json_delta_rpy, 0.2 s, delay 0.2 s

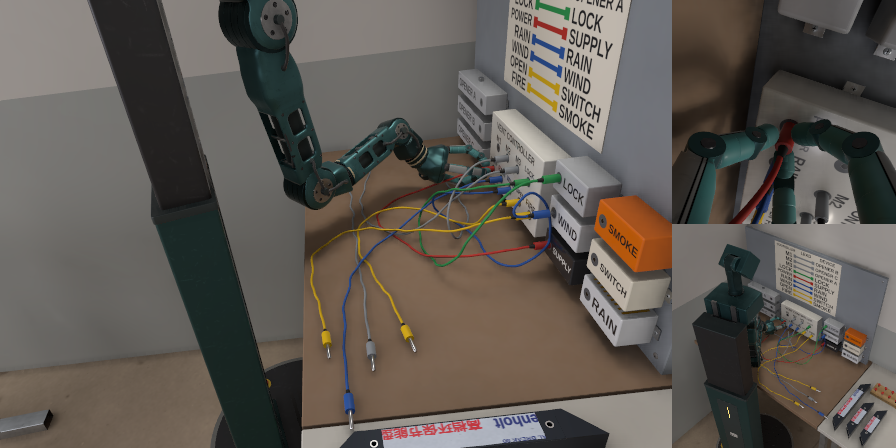R 566 47 65, 88 -44 -20, 7 -30 95, 13, tips 0 -14 152, 14 8 152, -13 7 152. Base. Camera -55 -872 605, 21 83 -52, 94 -31 -11

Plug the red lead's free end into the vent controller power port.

{"arm": {"grip": 0.18, "thumb": {"thumb_x": 0.0, "thumb_y": -2.6, "thumb_z": 0.6}, "index": {"index_x": 2.4, "index_y": 1.2, "index_z": 0.7}, "middle": {"middle_x": -2.1, "middle_y": 1.1, "middle_z": 0.4}}}
